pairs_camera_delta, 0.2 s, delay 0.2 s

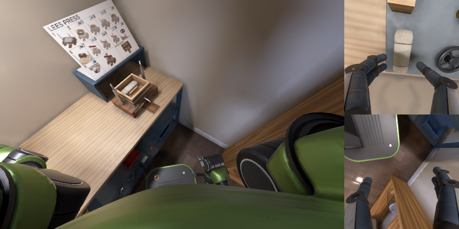R 196 355 744, -4 27 96, -15 -95 26, 126, tips 0 -75 146, 12 74 147, -12 74 147. L -892 239 592, 0 50 87, -52 74 -43, 62, tips 0 40 145, 12 -39 146, -12 -39 147. Base. Head -9 60. Camera 1526, 0 -50 -87

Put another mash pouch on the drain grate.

R: position x=+0 y=+0 z=+0 rotation rx=+0.0 ry=+0.0 rz=+0.0 thumb thumb_x=+0 thumb_y=+0 thumb_z=+0 index index_x=+0 index_y=+0 index_z=+0 middle middle_x=+0 middle_y=+0 middle_z=+0 | L: position x=-1 y=+26 z=+43 rotation rx=-0.1 ry=+0.0 rz=+0.5 grip=+1 thumb thumb_x=+0 thumb_y=+0 thumb_z=+0 index index_x=+0 index_y=+0 index_z=+0 middle middle_x=+0 middle_y=+0 middle_z=+0 | base forward=+0 left=+0 turn_left=+0.0
